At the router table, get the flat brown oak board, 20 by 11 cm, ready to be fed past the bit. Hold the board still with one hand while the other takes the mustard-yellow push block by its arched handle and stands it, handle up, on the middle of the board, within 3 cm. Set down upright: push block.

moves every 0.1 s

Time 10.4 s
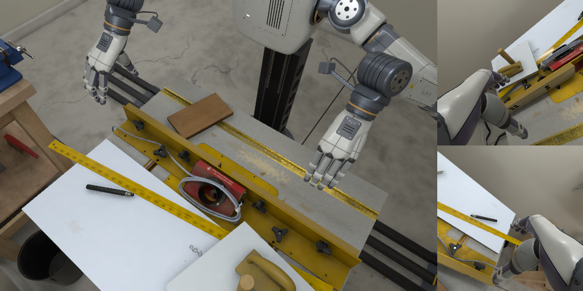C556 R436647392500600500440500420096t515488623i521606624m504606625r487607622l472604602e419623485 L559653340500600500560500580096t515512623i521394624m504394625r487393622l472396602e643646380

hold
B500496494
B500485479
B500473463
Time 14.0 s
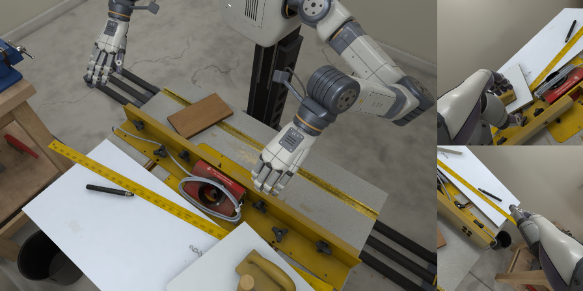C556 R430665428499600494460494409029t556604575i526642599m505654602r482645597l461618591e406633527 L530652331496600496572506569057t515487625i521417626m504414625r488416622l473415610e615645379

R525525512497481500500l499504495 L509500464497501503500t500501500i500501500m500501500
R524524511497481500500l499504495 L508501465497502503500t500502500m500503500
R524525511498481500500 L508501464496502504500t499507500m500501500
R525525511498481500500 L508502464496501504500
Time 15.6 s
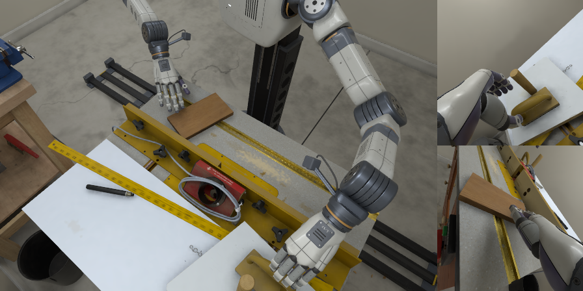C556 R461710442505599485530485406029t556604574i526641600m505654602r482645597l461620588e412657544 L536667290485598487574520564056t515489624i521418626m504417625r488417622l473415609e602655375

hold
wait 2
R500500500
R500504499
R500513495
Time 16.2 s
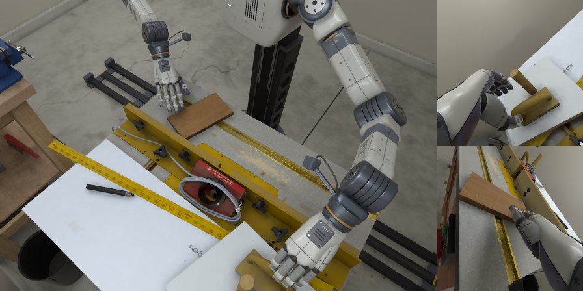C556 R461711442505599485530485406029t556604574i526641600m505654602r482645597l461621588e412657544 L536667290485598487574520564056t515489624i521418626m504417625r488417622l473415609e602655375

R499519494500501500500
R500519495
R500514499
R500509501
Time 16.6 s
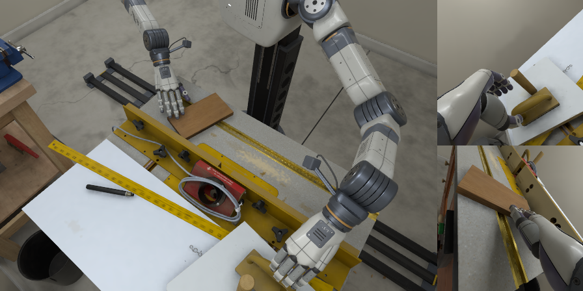C556 R461716440505598483529483406031t556604574i526644597m504656599r482646597l461621588e413660542 L536666290485598486574520564056t515489624i521418626m504417625r488417622l473415609e602655375

Rm500497503
Ri501500499r500499501
Ri501497503m500496505
R499504501i502500499r500498502
Ri502499499
Ri502500498m500495506 Lt500499500i500501500m500501500r500501500l500501500
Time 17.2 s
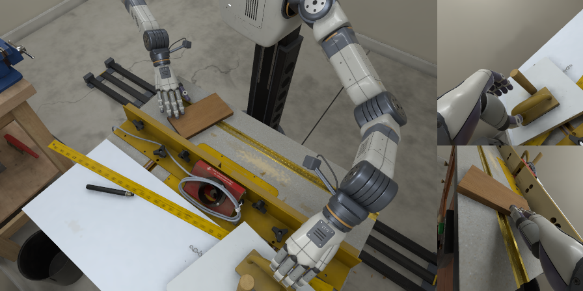C556 R461717440505598482529482406031t556604574i526644597m504656599r482645597l461621588e413661543 L537667290485598487574520564056t515489624i521418626m504417625r488417622l473415609e602655375

Ri502500498 L498506498
Ri502500497m500494507 L497513497t500498500i500502500m500502500r500502500l500502500
Ri502501496 L495524495500501501500t500495500
Ri501499498m500493508r500498502 L494532494t500498500i500502500m500502500r500502500l500502500
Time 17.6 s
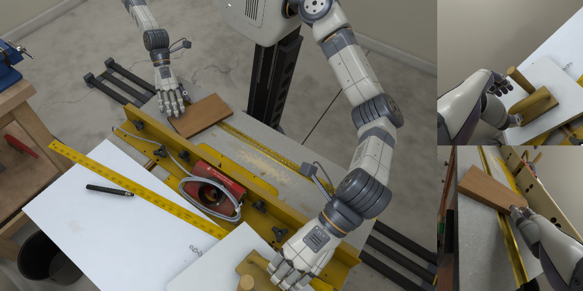C556 R461717440505598482529482406031t556604574i528644594m504656599r482645597l461621588e413661543 L535673289484598487574521563052t515486624i521419626m504419625r488419622l473417609e602656375

Ri500501498 L494533494t500494500i500503500r500502500
Ri499499502m500492509r500498503 L495528494t500498500m500503500r500502500l500502500
Rr500498504 L496521495t500489500i500512500m500512500r500512500l500511500
Ri499498504m500491509r500498503 L497515497t500489500i500513500m500512500r500512500l500511500
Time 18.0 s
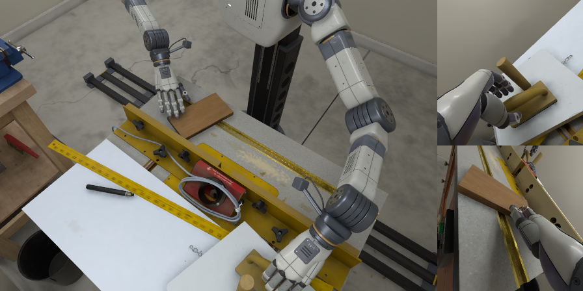C556 R461717440505598482529482406031t556604574i527644595m504656599r482646597l460621588e413661543 L533683287483598487574521563038t515480624i521427626m504426626r488425622l472424609e599661376

Rm501491510r500499502 L498509498t500489500i500513500m500513500r500512500l500511500
Rm501491510r500498502l500499500 Lt500490500m500508500r500511500l500511500
Rm501491510 L499502499t500502500i500502500m500506500r500505500l500505500
Ri499500500r500499500 Lt500498499i500504499m500501499r500507500l500507500
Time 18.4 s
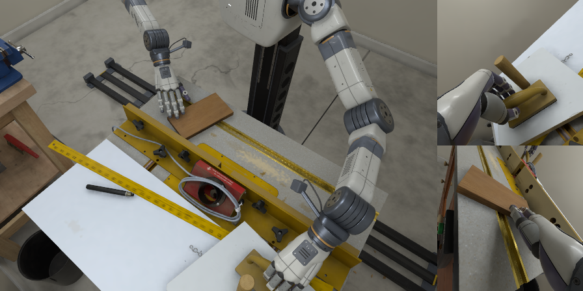C556 R461716440505598482529481406030t556604574i527643597m504655600r482645598l461619590e413661543 L533685286483598486574521563025t515474625i521434626m504436626r488436622l472435609e598662376

Rl499504495 Lt501489496i500509497m500503498r500502499
Rr500498501 Lt502479494i500512497m500503498r500503499
Rm501490510 Lt502476492i499513496m500505498r500504499
Ri500500501 L500497500t502477493r500503499l500501500
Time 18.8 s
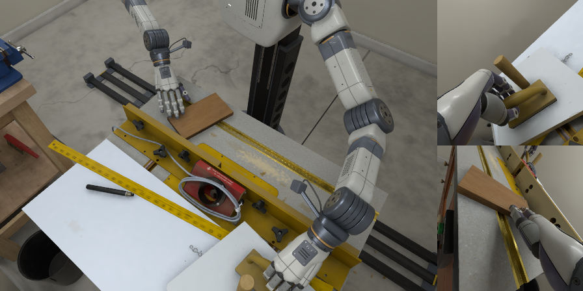C556 R461716440505598482529481406031t556604574i526644596m504655600r482644597l460621588e413661543 L533685286484598487574521563022t515472624i521435626m504436625r487438622l472439609e598662376

Rm501489510r500500501 L501489502i499514496
Rm500489511 L502476504r501504499
Rr500499502 L504462508r501503499
Ri500497503m500489511 L502454516500501500500
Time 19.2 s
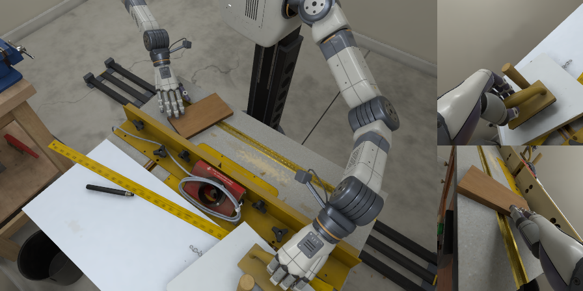C556 R461716439505598482529481406031t556604574i526644597m504654601r482645598l460621588e413661543 L534674289484598486574521563022t516472624i521435626m504436625r488438622l472440609e600659375

Rm500488512 L497454528500503500500
L491462539500506500500
Ri501501498 L485476547500510500500
Ri501501498m501488512 L481489552501513500500
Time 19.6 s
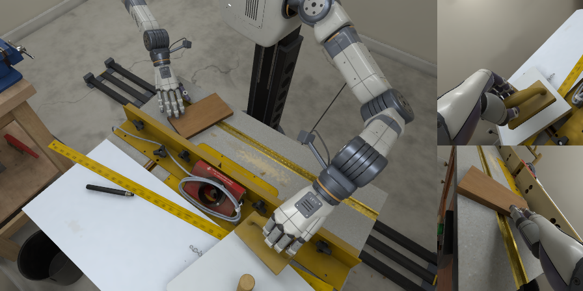C556 R461716439505598482529481406030t556604574i527643597m504654601r482644598l460621588e413661543 L530661305482598487580522555022t516472624i521435626m504437625r488438622l472440609e607655377

Rl500499500 L478497554501515500500e517497508
L478500554501516500500
R499505502i500500501r501500501 L478501554501518500500
Rl499504495 L478501555501520500500
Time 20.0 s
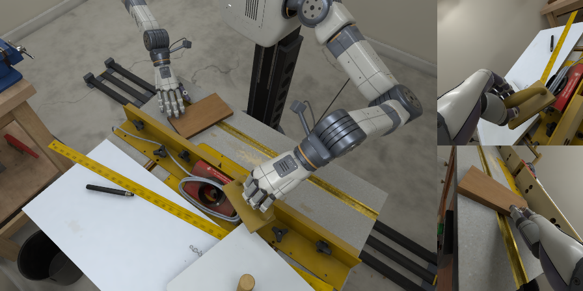C556 R461716439505598482529481406030t556604574i527644596m504654601r482645598l461618591e413661543 L522661327481598492591521536022t516472624i521435626m504437625r488438622l472440609e613654380

Rr501500500 L478501553501520500500
Rm501488513r501498502 L478501552501520501500
L477501552501521501500t500478493r500503499
Rm501487513r500499500 L478500551501521500500
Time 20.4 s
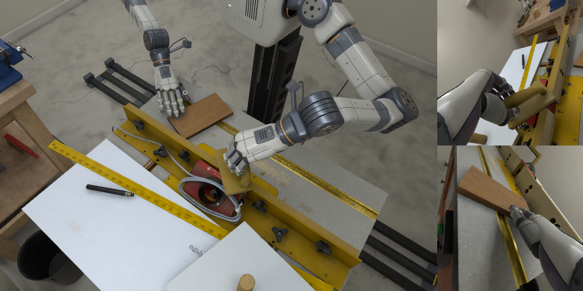C556 R461716440505598482529481406030t556604574i527644597m504654602r483644599l460621588e413661543 L513661348479598498597521509022t516472624i521435626m504437625r488438622l472440609e612657380

Rm501489511r499500499 L478500551501521500500
Rm501489511 L478500551501521500500
R499505502r499501499 L478501552501521500500
L478500553501520500500
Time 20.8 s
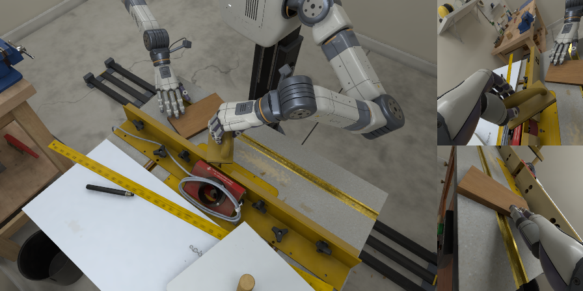C556 R461716440505598482529481406030t556604574i527644597m504654602r482645597l460621588e413661543 L505661369480598504596521482022t515472624i521436626m504436625r488438622l472440609e605661378

L477500554501520501500
L477500554501519501500
L477501554501518500500
Rm500489510 L478503553501516500500
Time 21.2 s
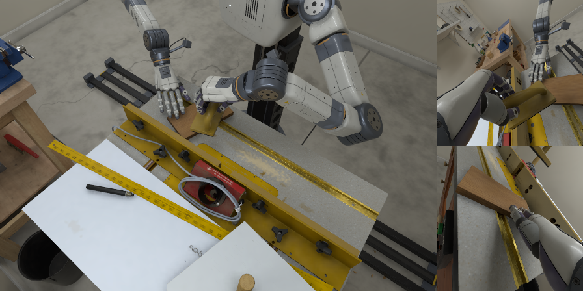C556 R461716440505598482529481406030t556604574i527644597m504654602r482645597l460621588e413661543 L496662392482598510588521458022t515472624i521436626m504436625r488438622l472440609e593666376

L478509552500514500500
Rm500488511 L480519549500512500500
Rm501487512 L483532541501508500500
L487541531501505500500
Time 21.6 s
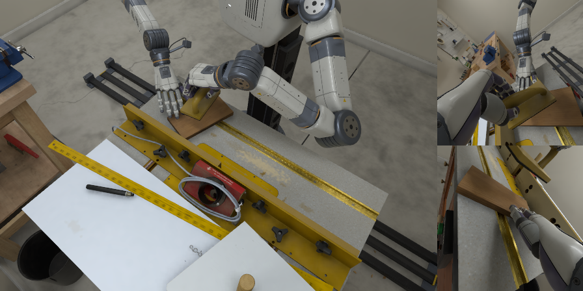C556 R461716440505598482529481406030t556604574i527644597m504654601r482645597l460621588e413661543 L488671410484598513581521445022t515472624i521436626m504436625r488438622l472440609e581672377

L493545518
Rm500487512 L497541509
Rm500487513 L499533503
Rm500486513 L500522500
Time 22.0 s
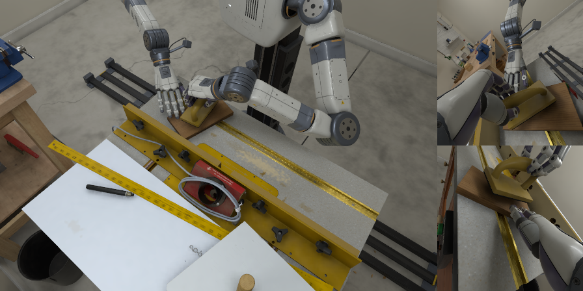C556 R461716439505598482529481406030t556604574i527644597m504653602r482645597l460621588e413661543 L487686414484598513580521444022t515472624i521436626m504436625r488438622l472440609e584680382

hold
Rm501487512l500499500 L500503499
hold
Rm501487512
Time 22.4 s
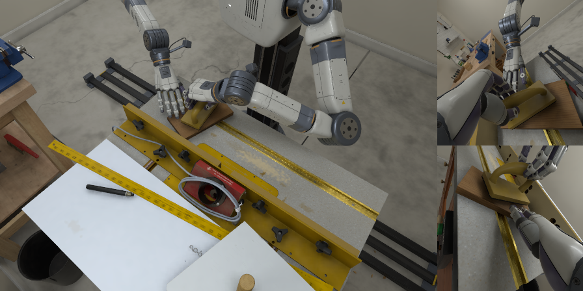C556 R461716439505598482529481406030t556604574i527644597m504653602r482645597l461618591e413661543 L487688413483598513580521444022t515472624i521436626m504436625r488438622l472440609e586681383

R499505502l499504495
L500502500501500501500
L500504500502501502500
L501506500502501502500
L500506500
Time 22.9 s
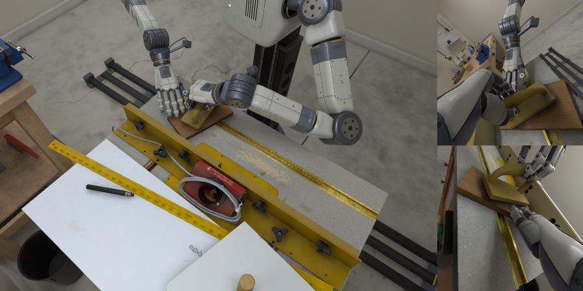C556 R461716439505598482529481406030t556604574i527644597m504653602r482645597l460621588e413661543 L487689414482597515580524444022t515472624i521436626m504436625r488438622l472440609e587681384

L500506500501500500500
L500506500i499514495m500504499
L500506500
L500500500
